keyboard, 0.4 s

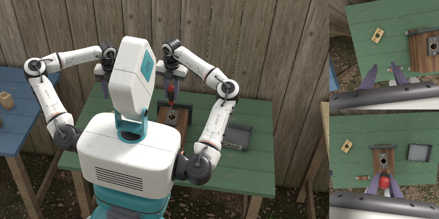R 34 1182 1335, 1 100 0, 94 -1 -35, 29. L -233 1232 1386, 0 100 0, 99 0 -17, 50. Base. Camera 1489, 0 69 73, 100 0 0

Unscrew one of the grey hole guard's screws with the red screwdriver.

R> e46 x29
